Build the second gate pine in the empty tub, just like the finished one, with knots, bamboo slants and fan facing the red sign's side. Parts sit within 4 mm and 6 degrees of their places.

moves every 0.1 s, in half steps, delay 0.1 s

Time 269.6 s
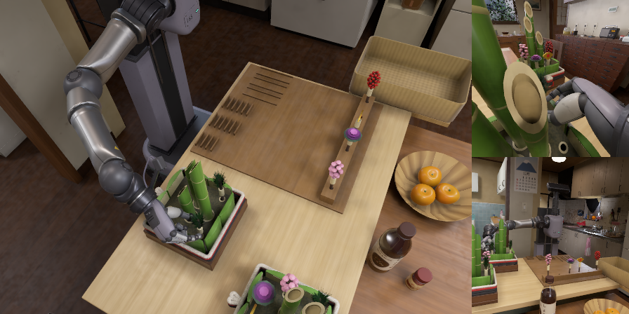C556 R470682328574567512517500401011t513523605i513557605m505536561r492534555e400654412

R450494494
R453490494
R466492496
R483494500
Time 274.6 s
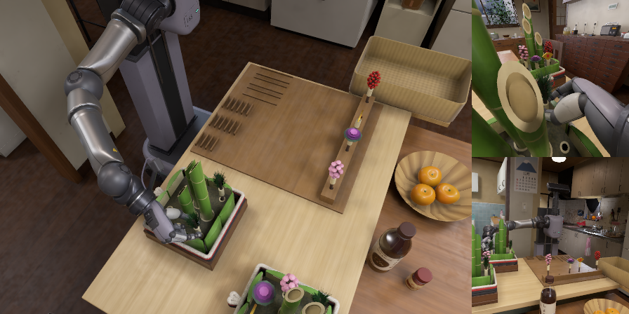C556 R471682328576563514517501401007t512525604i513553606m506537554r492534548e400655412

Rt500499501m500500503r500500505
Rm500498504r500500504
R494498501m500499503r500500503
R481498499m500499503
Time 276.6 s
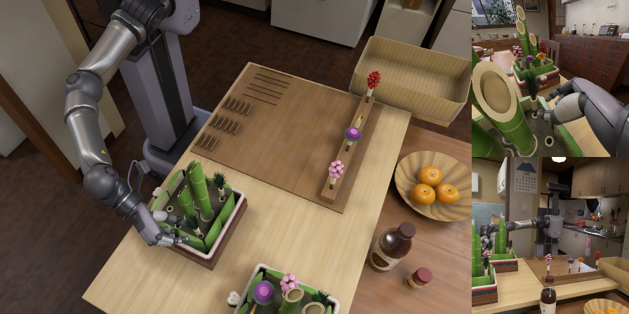C556 R465682326576563514517501401010t512523605i513556606m505537562r492534555e398657413

R533498506
R518498505
hold
hold
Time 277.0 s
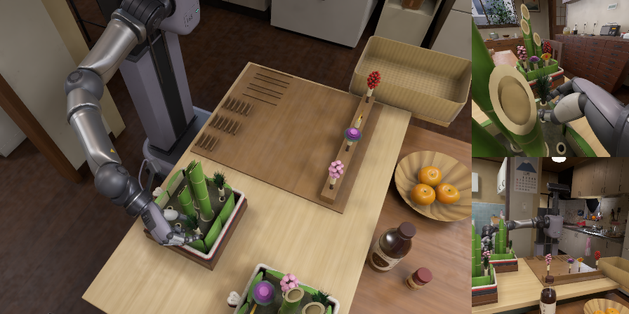C556 R470682327576563514517501401010t512523605i513556606m505537562r492534555e400654412

hold
Rt500506500i500495500
Rt500507500i500494500
Rt500507500i500493500
Rt501507499i501493499
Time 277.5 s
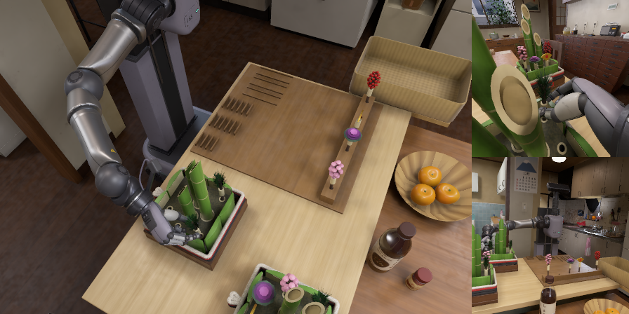C556 R470682327576563514517501401004t512528605i513552606m505537562r492534555e400654412

Rt501504499i501496499
Rt501508497i501492497m500500498r500500499
Rt501510496i502490496m501500497r500500497
R504494505499500504500i501491497
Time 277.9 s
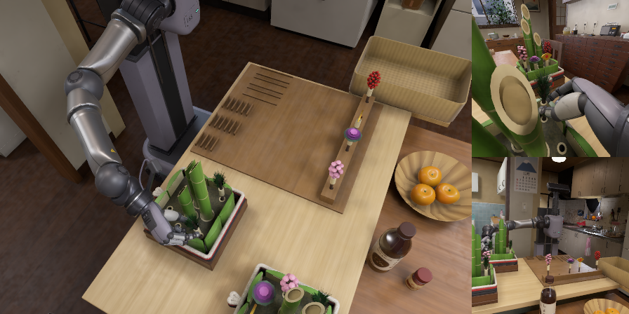C556 R470682327576563514517501401002t513529605i513550606m505537561r492534555e400654412

R505490506499500509500t501511497i502490497m500500497
R507490507498500510500m500500497r500500498
R506492509498500510500r500500498
R504500508
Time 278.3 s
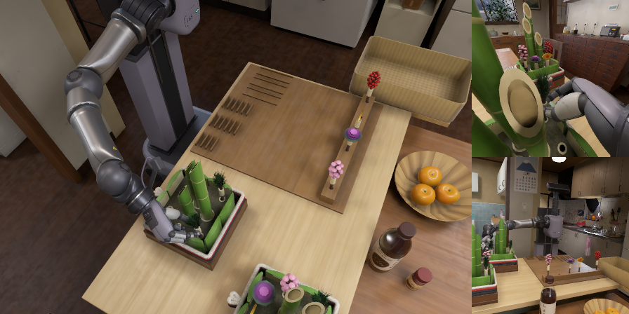C556 R470681327574566513517501401001t513530605i514549606m505537558r492534551e400654412

R503504507m500500498r500500498
R502506504
hold
Rm500500498r500501498
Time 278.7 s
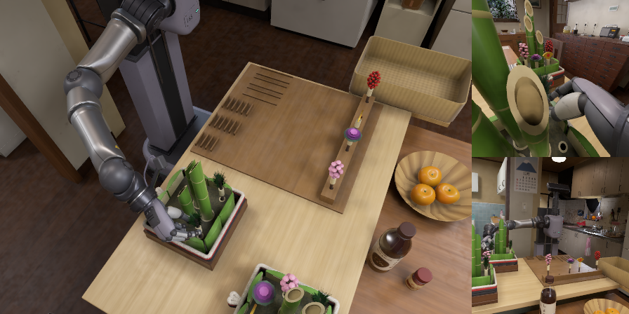C556 R471682328572568513517501401000t513530605i514549606m505537556r492534549e400654412

hold
hold
Rm500501498r500501499
hold
hold
R500500503
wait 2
Rt501505499i500495499
Rt499500500i499500500
Rt500498500i500501500
Rt500497500i500503500
Rt500496500i500504500
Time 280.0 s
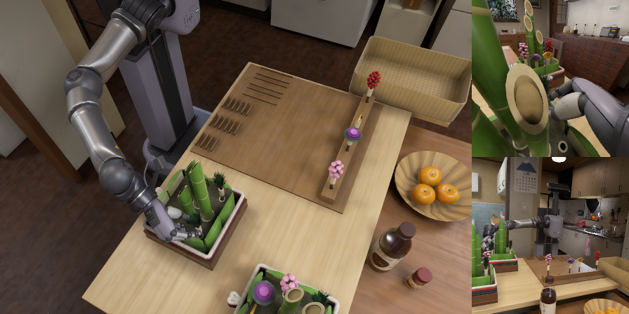C556 R471682328572568513517501401003t513529605i513551606m505538552r492535547e400654412

Rt500494499i500506499m500500502r500499502
Ri499504499m500498504r500499504
Rt500497500m500498506r500499506
Rt500499500i499500500m500499506
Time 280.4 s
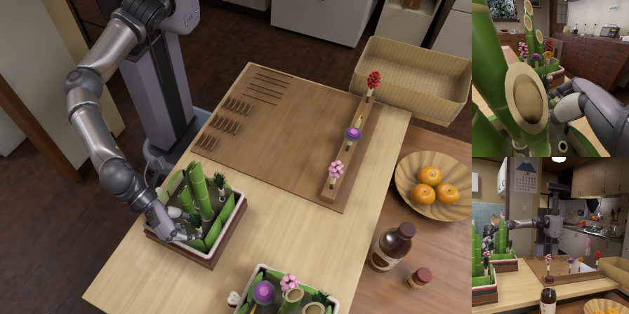C556 R471682328572568513517501401010t513524604i514556605m505538554r492534549e400654412

Rm500500505r500500504
R494498501m500500504r500500503
R481498499m500500502
R465496498m500500502
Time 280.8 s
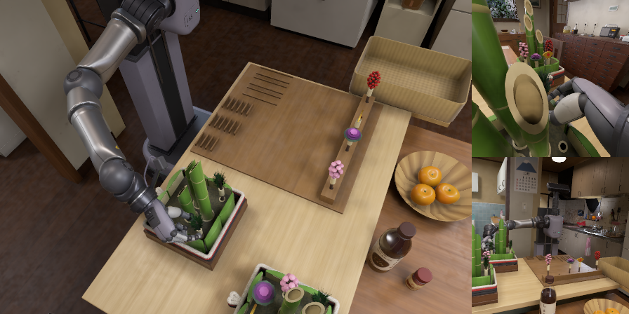C556 R470682328572568513517501401011t513523604i513556605m506536561r492534554e400654412

R450492494
R453490494
R466492496
hold
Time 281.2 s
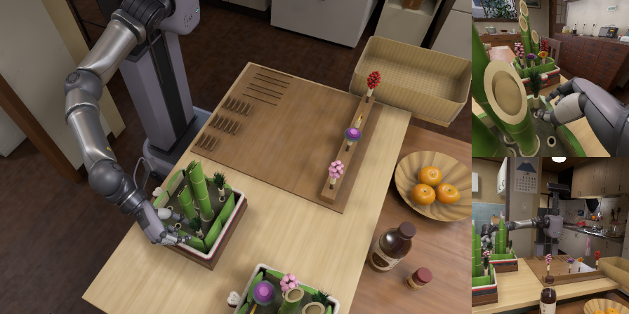C556 R464681327572568513517501401011t513523604i513556605m506536562r492534555e398656413

hold
hold
hold
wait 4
R513500502
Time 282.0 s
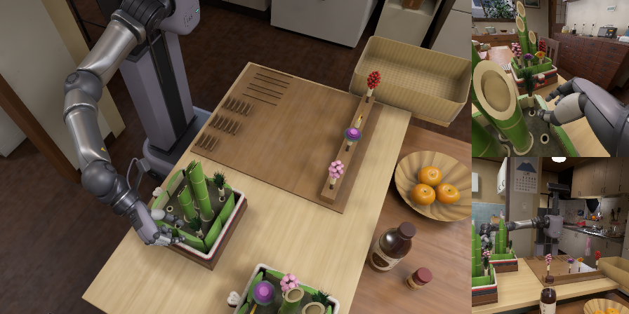C556 R462681326572568513517501401011t513523604i513556605m506536563r492534555e398657413

R524502500
R537502499
R540500499
R538500502
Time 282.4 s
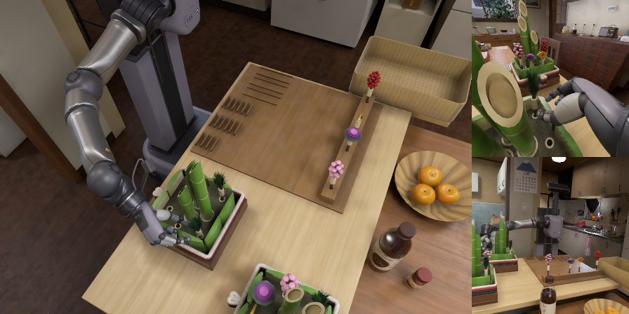C556 R466682326572568513517501401011t513523604i513556605m506536563r492534555e399655412

R533500506
R524500507
hold
hold
